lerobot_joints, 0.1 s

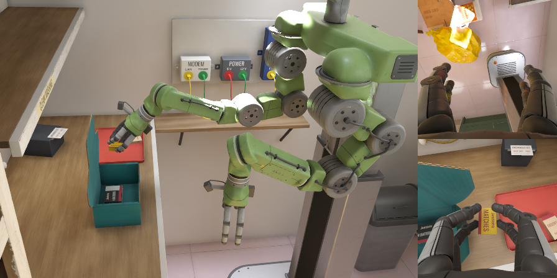R joints -7 -17 87 41 11 -84 132, 664 -176 126, 66 -13 -74, -18 -98 1, 17, tips 18 -17 144, 18 15 144, -18 24 147, -18 -24 146. L joints 3 -63 87 94 114 157 -171, 330 202 64, 4 -3 -100, -20 -98 2, 126, tips 18 74 147, 18 -74 147, -18 -74 147, -18 74 147. Torso joints 691. Base. Camera 577 1055 851, -17 -85 -50, -99 16 5
{"right_j1.pos": -7.4, "right_j2.pos": -16.7, "right_j3.pos": 87.3, "right_j4.pos": 40.8, "right_j5.pos": 11.1, "right_j6.pos": -83.8, "right_j7.pos": 131.8, "right_grip.pos": 13, "right_thumb_x.pos": 18.4, "right_thumb_y.pos": -17.4, "right_thumb_z.pos": 144.4, "right_index_x.pos": 18.4, "right_index_y.pos": 15.2, "right_index_z.pos": 143.9, "right_middle_x.pos": -18.4, "right_middle_y.pos": 23.5, "right_middle_z.pos": 146.6, "right_ring_x.pos": -18.4, "right_ring_y.pos": -23.9, "right_ring_z.pos": 146.2, "left_j1.pos": 2.8, "left_j2.pos": -62.7, "left_j3.pos": 87.0, "left_j4.pos": 94.2, "left_j5.pos": 114.2, "left_j6.pos": 157.0, "left_j7.pos": -171.5, "left_grip.pos": 100, "left_thumb_x.pos": 18.4, "left_thumb_y.pos": 74.0, "left_thumb_z.pos": 146.6, "left_index_x.pos": 18.4, "left_index_y.pos": -74.1, "left_index_z.pos": 146.5, "left_middle_x.pos": -18.4, "left_middle_y.pos": -74.1, "left_middle_z.pos": 146.5, "left_ring_x.pos": -18.4, "left_ring_y.pos": 74.1, "left_ring_z.pos": 146.5, "t1.pos": 690.7, "forward.pos": 0.0, "left.pos": 0.0, "turn_left.pos": 0.0}

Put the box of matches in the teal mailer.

{"right_j1.pos": -13.4, "right_j2.pos": -13.7, "right_j3.pos": 86.5, "right_j4.pos": 38.7, "right_j5.pos": 10.0, "right_j6.pos": -84.9, "right_j7.pos": 135.1, "right_grip.pos": 13, "right_thumb_x.pos": 18.4, "right_thumb_y.pos": -17.6, "right_thumb_z.pos": 144.5, "right_index_x.pos": 18.4, "right_index_y.pos": 14.9, "right_index_z.pos": 143.8, "right_middle_x.pos": -18.4, "right_middle_y.pos": 13.9, "right_middle_z.pos": 144.0, "right_ring_x.pos": -18.4, "right_ring_y.pos": -14.6, "right_ring_z.pos": 143.7, "left_j1.pos": 2.8, "left_j2.pos": -62.7, "left_j3.pos": 87.0, "left_j4.pos": 94.2, "left_j5.pos": 114.2, "left_j6.pos": 157.0, "left_j7.pos": -171.5, "left_grip.pos": 100, "left_thumb_x.pos": 18.4, "left_thumb_y.pos": 74.0, "left_thumb_z.pos": 146.6, "left_index_x.pos": 18.4, "left_index_y.pos": -74.1, "left_index_z.pos": 146.5, "left_middle_x.pos": -18.4, "left_middle_y.pos": -74.1, "left_middle_z.pos": 146.5, "left_ring_x.pos": -18.4, "left_ring_y.pos": 74.1, "left_ring_z.pos": 146.5, "t1.pos": 690.7, "forward.pos": 0.0, "left.pos": -0.1, "turn_left.pos": 0.0}
